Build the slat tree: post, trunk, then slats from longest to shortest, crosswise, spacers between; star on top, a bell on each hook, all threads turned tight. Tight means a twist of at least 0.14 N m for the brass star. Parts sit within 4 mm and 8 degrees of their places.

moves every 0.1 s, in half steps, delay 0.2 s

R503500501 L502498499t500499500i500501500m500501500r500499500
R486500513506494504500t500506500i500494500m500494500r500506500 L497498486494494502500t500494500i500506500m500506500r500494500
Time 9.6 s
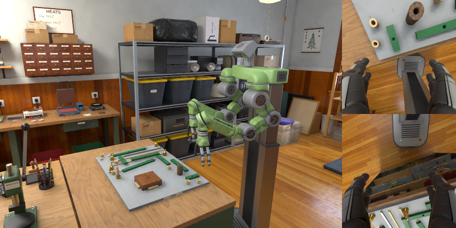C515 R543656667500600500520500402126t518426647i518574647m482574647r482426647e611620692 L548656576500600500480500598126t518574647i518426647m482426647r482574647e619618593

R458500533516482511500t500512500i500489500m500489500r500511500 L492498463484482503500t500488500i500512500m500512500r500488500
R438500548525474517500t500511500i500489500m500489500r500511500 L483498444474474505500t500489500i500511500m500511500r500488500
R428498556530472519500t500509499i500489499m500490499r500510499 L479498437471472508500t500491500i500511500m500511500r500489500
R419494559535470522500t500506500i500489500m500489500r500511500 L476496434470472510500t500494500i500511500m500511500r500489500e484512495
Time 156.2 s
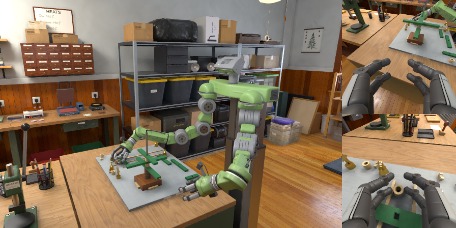C515 R407675612441555441429500570019t519483646i518518647m482518647r482477646e521650656 L518638464436555554564499577037t518526646i518473647m482473647r482526647e587609502

Rt500501500i500499500m500497499r500502499
Rt500503500i500496499m500491497r500508498
Rt500507497i500490496m500485494r500513495
hold
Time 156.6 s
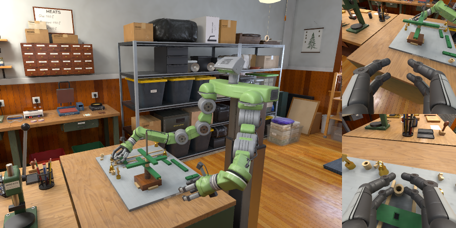C515 R407675612441555441429500570011t519486645i518513645m482517646r482481646e521650656 L518638464436555554564499577037t518526646i518473647m482473647r482526647e587609502

Rm500487495
hold
Rt500499501i500502501m500491497r500508498
Rt500494502i500508503m500497499r500502500
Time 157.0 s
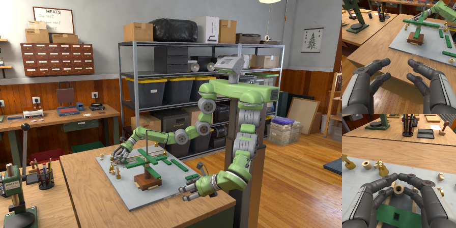C515 R407675612441555441429500570000t519492643i518505642m482515646r482481645e521650656 L518638464436555554564499577037t518526646i518473647m482473647r482526647e587609502

Rt500496502i500505502m500495498r500504499
Rt500495503i500508504m500500501r500504501
Rr500506501
Ri500504502
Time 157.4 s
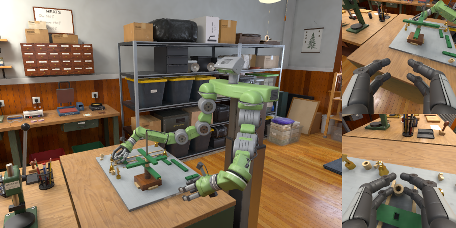C515 R407675612441555441429500570009t519487646i518511645m482516646r482480646e521650656 L518638464436555554564499577037t518526646i518473647m482473647r482526647e587609502

Rr500506499
Rr500506499
Rm500496499r500506498
R501490502r500506498
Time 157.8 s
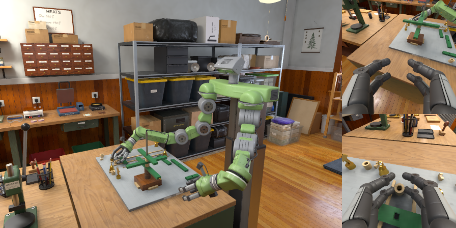C515 R407675612441555441429500570015t519485647i518515647m482518648r482483648e521650656 L518638464436555554564499577037t518526646i518473647m482473647r482526647e587609502

R501470502m500495499
R506446498500498500500r500506498
R514426491500494500500m500494498
R526418478500490500500m500493498r500506498
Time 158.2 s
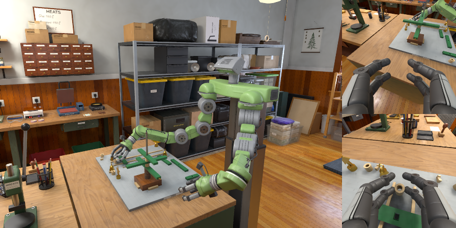C515 R407671612441555441429500570015t519485647i518515647m482519648r482483648e520649656 L518638464436555554564499577037t518526646i518473647m482473647r482526647e587609502

R542422462500484500500m500492497r500506497
R553428450500480500500
R556428447498478501500m500492497
R558430447500478500500m500492497r500507497
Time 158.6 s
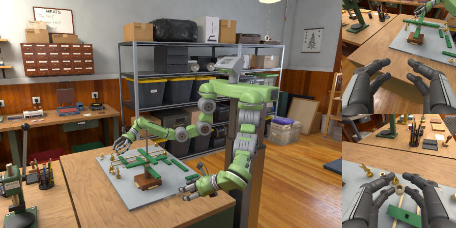C515 R415652604447555435422499562015t519485647i518515647m482518647r482483647e521644654 L518638464436555554564499577037t518526646i518473647m482473647r482526647e587609502

R556430447499478498500m500491497
R556428447499478498500r500508497
R556428447500478500500m500491497
R556428447500476500500
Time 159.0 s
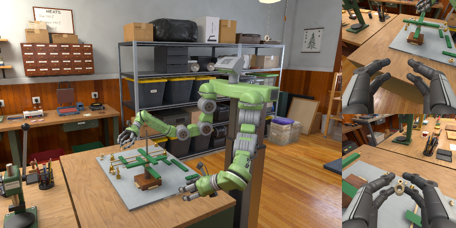C515 R428638592458555428413499550015t519485647i518515647m482517647r482483647e521639651 L518638464436555554564499577037t518526646i518473647m482473647r482526647e587609502

R556430447499476498500m500490497
R556428447499478498500m500490496r500509497
R556428447500478500500
R558428447498478501500m500490496r500510497
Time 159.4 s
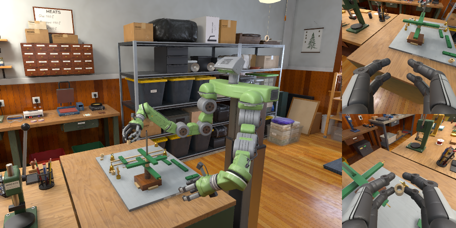C515 R438624582469555422407499537015t519485647i518515647m482517647r482483647e521633648 L518638464436555554564499577037t518526646i518473647m482473647r482526647e587609502

R557428449499478498500m500489496
R555428450499478498500
R555428450500478500500r500511497
R557430449500478500500
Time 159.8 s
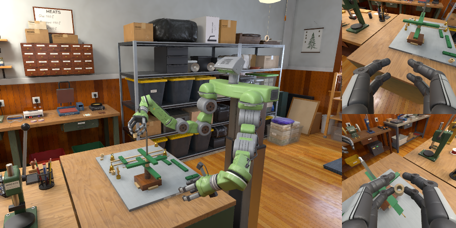C515 R450609570481555419403500522015t519485647i518515647m482517647r482483647e519625642 L518638464436555554564499577037t518526646i518473647m482473647r482526647e587609502

R557430449500478500500
R552436453500480500500m500488496
R542450462498484501500r500512496
R532472475498488501500
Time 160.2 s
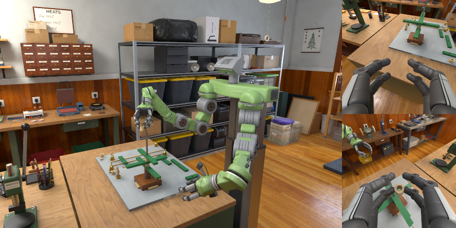C515 R464593557496555417400499505015t519485647i518515647m482517647r482483647e517611634 L518638464436555554564499577037t518526646i518473647m482473647r482526647e587609502

R519502487m500488496
R508516497499496498500r500513496
R503512501m500487496
hold
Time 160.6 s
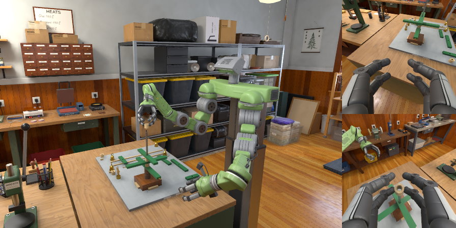C515 R468592552501555416400500499015t519485647i518515647m482517647r482483647e517610632 L518638464436555554564499577037t518526646i518473647m482473647r482526647e587609502

Rr500513495
hold
Rm500486495
Rr500514495
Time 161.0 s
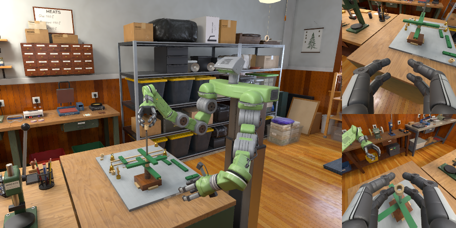C515 R468592552501555416400500498015t519485647i518515647m482517647r482483647e517610632 L518638464436555554564499577037t518526646i518473647m482473647r482526647e587609502

R500498506
hold
Rr500514494
Rm500485494
hold
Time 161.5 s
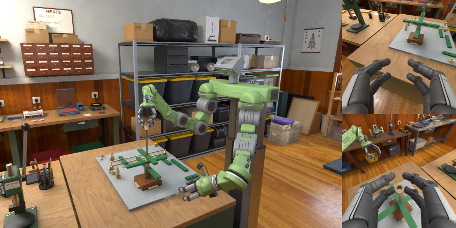C515 R468592552501555416400500498015t519485647i518515647m482517647r482483647e517610632 L518638464436555554564499577037t518526646i518473647m482473647r482526647e587609502

Rr500514494
R503502501m500484494r500515494
R502504499500502500500
R501506502
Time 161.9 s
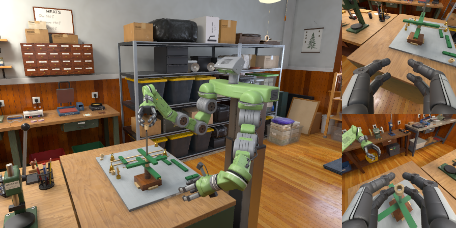C515 R468592552501555416400500498015t519485647i518515647m482517647r482483647e517610632 L518638464436555554564499577037t518526646i518473647m482473647r482526647e587609502

R501508504
R501510504
R501510504r500516494
R501508504m500483494
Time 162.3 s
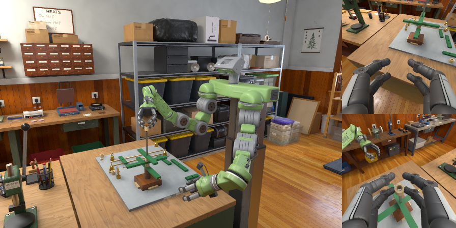C515 R468594552501555416400500499015t519485647i518515647m482517647r482483647e518611632 L518638464436555554564499577037t518526646i518473647m482473647r482526647e587609502

R501508502m500483493
R501510502
R501510504
hold
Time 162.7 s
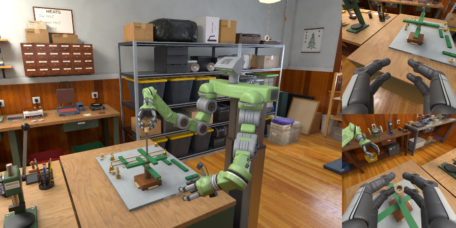C515 R468596552501555416400500499015t519485647i518515647m482517647r482483647e518613633 L518638464436555554564499577037t518526646i518473647m482473647r482526647e587609502

R501500504m500483493
Rr500517494
Rm500482493
R501502504t500503500i500497500m500489496r500511496
R501520504t500503499i500496499m500493498r500507498
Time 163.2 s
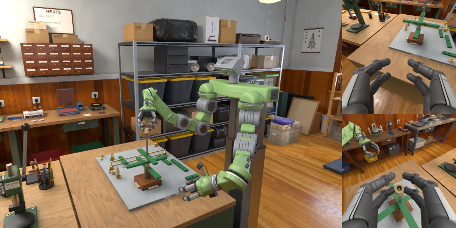C515 R468597552501555416400500499015t519485647i518515647m482516647r482483647e519613633 L518638464436555554564499577037t518526646i518473647m482473647r482526647e587609502

R501544504t500506497i500491496m500490496r500511496
R501564504t500509496i500487494m500485494r500516494
R499576504i500488494m500483493r500517493
R499580503i500493497
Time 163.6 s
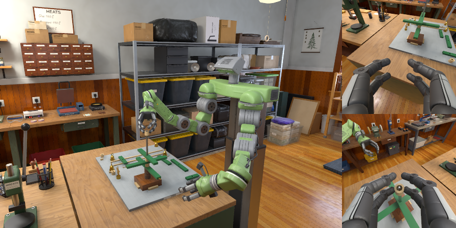C515 R468602552501555416400500499007t519488646i518511646m482517647r482483647e520617633 L518638464436555554564499577037t518526646i518473647m482473647r482526647e587609502

R499580503t500498501i500502501m500492497r500509497
R501574502t500497501i500504502m500494498r500506498
R501564504i500504502
R501548504t500501499i500498499m500488496r500511496
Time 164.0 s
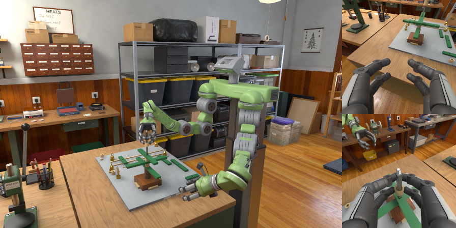C515 R468621552500555416400500499000t519492645i518506643m482517647r482483647e525629636 L518638464436555554564499577037t518526646i518473647m482473647r482526647e587609502

R499532504t500504498i500494497m500485494r500514494
R501518504t500500499i500499499m500490496r500510496
Rt500490502i500511503m500500499r500500499
R501500502501498502500t500484503i500519504m500508500r500493500
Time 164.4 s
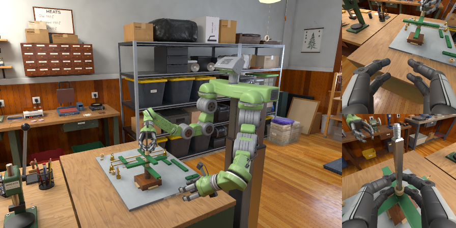C515 R468630552501555416400500499000t519492644i518506643m482517647r482483647e527633637 L518638464436555554564499577037t518526646i518473647m482473647r482526647e587609502

Rt500486502i500517503m500509500r500491500
Ri500511501m500508500r500492500
R501496504m500503500r500496500
Rr500499500
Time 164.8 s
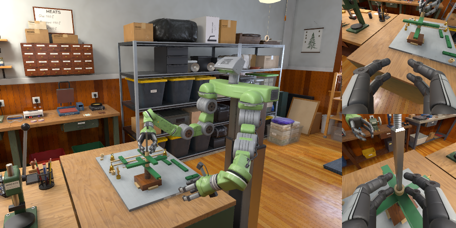C515 R468631552501555417400499498027t519478647i518521647m482522646r482478646e527633637 L518638464436555554564499577037t518526646i518473647m482473647r482526647e587609502

hold
hold
R500484519t500499500i500501500m500501500r500499500 L490486520496502501500m500501500
R500468536499502498500 L477474537493504504500
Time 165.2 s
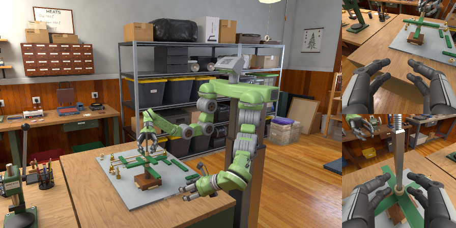C515 R468631552501555417400499498035t519475646i518525647m482526646r482474646e527633637 L518638464436555554564499577037t518526646i518473647m482473647r482526647e587609502

R500454555 L462460557491506505500
R495448567 L453448573487506506500
R478460579 L447444579486506509500
R462480589 L447446579488508508500
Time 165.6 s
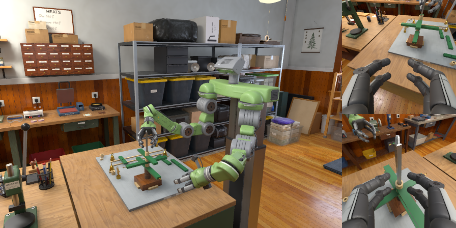C515 R467624560500555416400500500036t519474646i518526647m482526647r482473646e527631640 L512632472436556552566505575037t518526646i518473647m482474647r482526647e585611507

R452494594 L445448582490508508500e473508539
R447500594 L449454585490508508500e473514539
R449500591 L453462592491508505500e474516541
R453498586 L459468596493508504500
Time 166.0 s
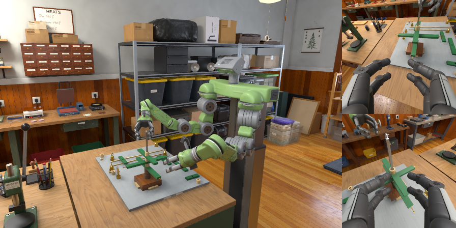C515 R458620581501555416400500499036t519474646i518526647m482527647r482473646e521626649 L499620491435557550569518570037t518526646i518473647m482474647r482526647e579614519

R466498568500500500500 L464478601495508504500
R479498545 L471486603498508501500
R491500522 L476494603499508498500
L480500604501508497500
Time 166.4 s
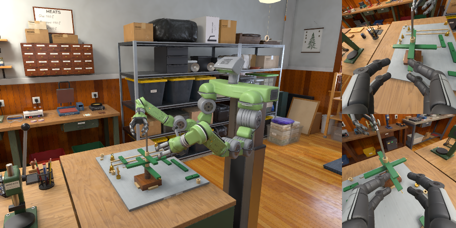C515 R450620595501554416400500499036t519474646i518526647m482527647r482473646e517623654 L491615510436558550572522566037t518526646i518473647m482474647r482526647e576617527

L485508606501508497500
L492512606501508496500
L500516606502506493500
Re497498499 L504520606502506493500e503530547
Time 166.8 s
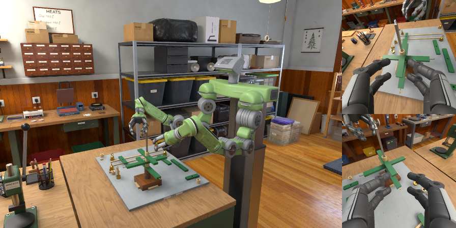C515 R449620596501555416400500499036t519474646i518526647m482527647r482473646e516622655 L487617535440560554576520562037t518526646i518473647m482474647r482526647e574623541

L510526604504506492500
L517532600503506490500
L523534598503506490500
L526540595501506491500
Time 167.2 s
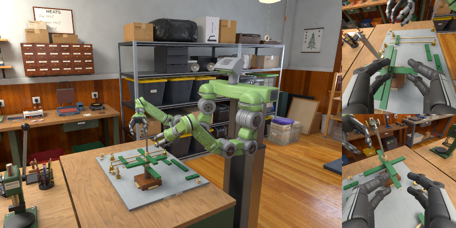C515 R449620596501555416400500499036t519474646i518526647m482527647r482473646e517622655 L488621555445562556579516560037t518526646i518473647m482474647r482526647e576628550

L529548592501506489500
L533554586501506489500
L536558581501506491500
L541562577502506493500
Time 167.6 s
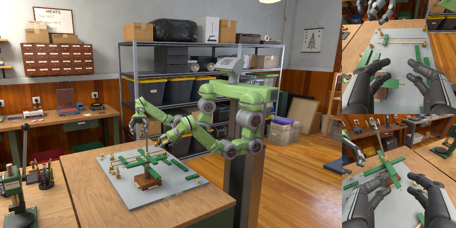C515 R449620596501555416400500499036t519474646i518526647m482527647r482473646e517622655 L495632578453566558582509557037t518526646i518473647m482474647r482526647e584636562

L543566572500506494500
L546568567500506494500
L546570567499506492500
L545572565499504492500
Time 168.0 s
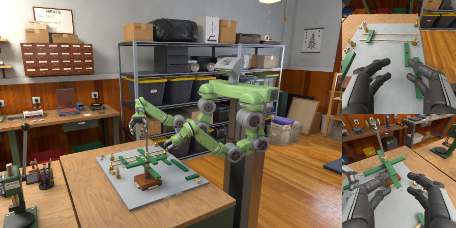C515 R449620596501555416400500499036t519474646i518526647m482527647r482473646e516622655 L503647594458568560584505554037t518526646i518473647m482474647r482526647e594644569

L543570559500504494500
L539568552501504496500
L527558535
L513542514501502497500
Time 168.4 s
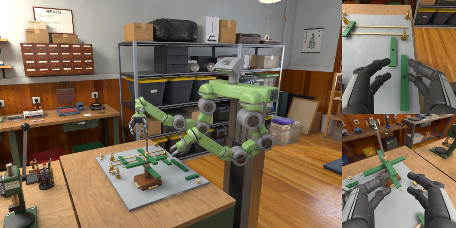C515 R449620596501555416400500499036t519474646i518526647m482527647r482473646e516622655 L511660605462570560586501552037t518526646i518473647m482474647r482526647e603649572

L505522503
hold
hold
hold
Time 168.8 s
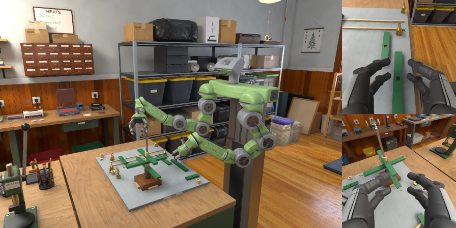C515 R449620596501555416400500499036t519474646i518526647m482527647r482473646e516622655 L514668609464571561586500551037t518526646i518473647m482474647r482526647e608653573

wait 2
R503498497 L504500499
R505498496 L503500497
R505498496
hold
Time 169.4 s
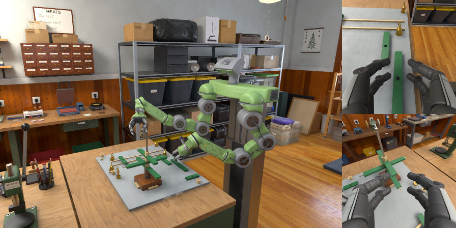C515 R449620596501555416400500499036t519474646i518526647m482527647r482473646e516622655 L514668609464571561586500551037t518526646i518473647m482474647r482526647e608653573

hold
L502512499
L502526499
L502532499
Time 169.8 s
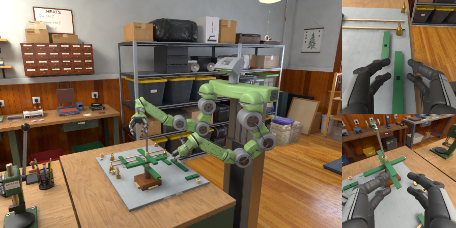C515 R449620596501555416400500499036t519474646i518526647m482527647r482473646e517622654 L514668608464571561586500551037t518526646i518473647m482474647r482526647e608653573

L501532497
L501528497
L502522499
L503512501
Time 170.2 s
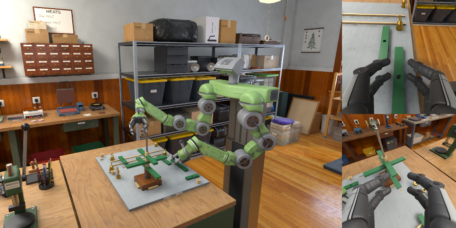C515 R449620596501555416400500499036t519474646i518526647m482527647r482473646e517622654 L514675608464571561586500551037t518526646i518473647m482474647r482526647e609655573

hold
hold
Lt500498500i500503500m500503500r500498500
Lt500492500i500508500m500505500r500496500
Lt500496500i500505500
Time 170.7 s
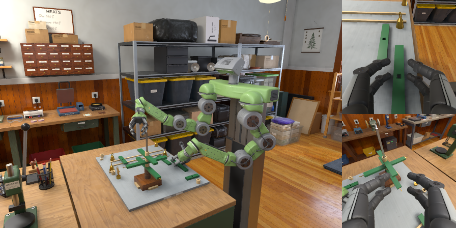C515 R449620596501555416400500499036t519474646i518526647m482527647r482473646e517622654 L514677608464570561586500551037t518526646i518473647m482474647r482526646e610656573

Lt500496500i500505500m500505500r500495500
Lt500496500i500505500m500505500r500495500
Li500504500m500505500
Lm500506500r500495500
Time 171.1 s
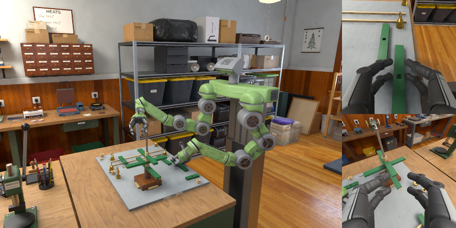C515 R449620596501555416400500499036t519474646i518526647m482527647r482473646e517622654 L513677608464570561586500551025t518521646i518479647m482476647r482523646e610656573

Li500502500m500503499r500499500
Lt500496499i500507498m500508498r500493498
Lt500491497i500514495m500515495r500487495
Lt500488495i500518492m500521492r500481492
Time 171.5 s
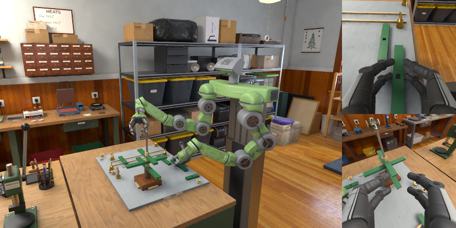C515 R449620596501555416400500499036t519474646i518526647m482527647r482473646e517622654 L513677608464570561586501551017t518517646i518483647m482478647r482519647e610656573

Lt500504502i500494502m500504500r500499501
Lt500508503m500505500
Lr500499501
Lm500506500
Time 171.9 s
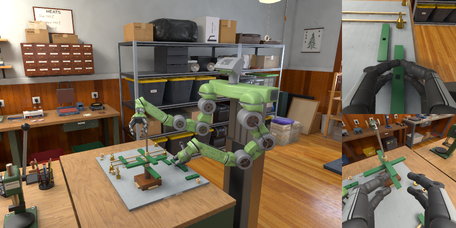C515 R449620596501555416400500499036t519474646i518526647m482527647r482473646e517622654 L513677608464570561586500551000t518509644i518495643m482480646r482517646e610656573

Lm500507499r500497500
hold
L504502501m500508498r500496499
L504482501
L502456499500498500500m500509498r500495499
